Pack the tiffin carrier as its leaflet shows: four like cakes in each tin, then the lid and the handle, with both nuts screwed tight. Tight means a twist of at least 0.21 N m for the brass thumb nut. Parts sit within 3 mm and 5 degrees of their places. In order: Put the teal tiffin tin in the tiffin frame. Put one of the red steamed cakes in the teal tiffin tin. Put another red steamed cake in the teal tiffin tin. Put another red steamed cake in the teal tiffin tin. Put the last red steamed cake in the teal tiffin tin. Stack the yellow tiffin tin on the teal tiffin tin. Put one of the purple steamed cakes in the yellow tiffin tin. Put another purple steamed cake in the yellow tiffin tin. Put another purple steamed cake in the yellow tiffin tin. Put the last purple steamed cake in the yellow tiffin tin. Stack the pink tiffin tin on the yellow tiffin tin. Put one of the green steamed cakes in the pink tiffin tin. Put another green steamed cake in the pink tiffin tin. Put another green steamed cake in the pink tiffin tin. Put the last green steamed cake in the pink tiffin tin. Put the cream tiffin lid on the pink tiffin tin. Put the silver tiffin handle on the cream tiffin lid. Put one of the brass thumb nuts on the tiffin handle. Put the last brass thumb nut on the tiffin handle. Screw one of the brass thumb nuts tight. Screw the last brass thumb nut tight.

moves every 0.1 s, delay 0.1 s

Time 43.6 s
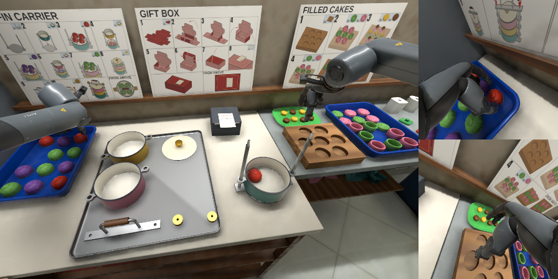C543 R585590384500600500522500598076t517500624i528593625m506593624r487540567e616532279 L367616380505598519599498484031t517486623i526421625m506456575r487460567e390549277 E493543

hold
L499505499t500501500i500499500
L500514500
L500519500
L500518500
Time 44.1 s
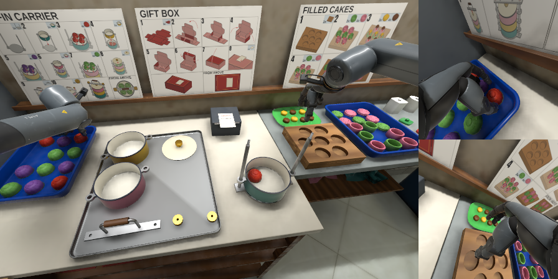C543 R585590384500600500522500598076t517500624i528593625m506593624r487540567e616532279 L367619380505598519599498484032t517486623i526421625m506456575r487460567e390550278 E493543

L500513500
hold
hold
hold
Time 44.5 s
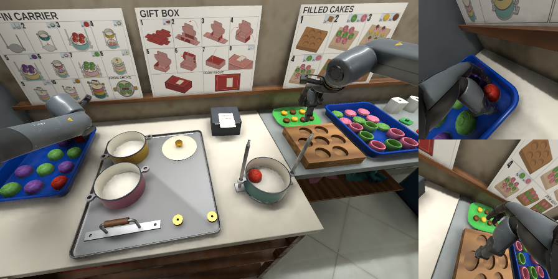C543 R585590384500600500522500598076t517500624i528593625m506593624r487540567e616532279 L367624380505598519599498484032t517487623i526421625m506456575r487460567e391553278 E493543

hold
hold
L500499499
hold
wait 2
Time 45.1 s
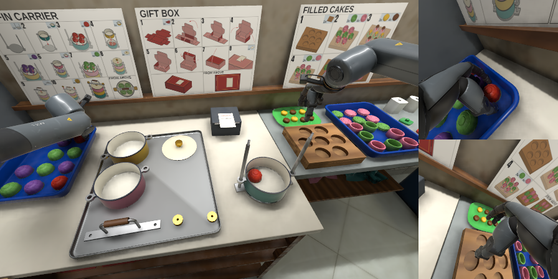C543 R585590384500600500522500598076t517500624i528593625m506593624r487540567e616532279 L367624380505598519599498484032t517487623i526421625m506456575r487460567e390553278 E493543

Lt500497500i500503500
Lt500495500i500505500
Lt500495500i500505500
Lt500496500i500506500
Lt500499500i500503499
Lt500496500i499505499m500500498r500499498
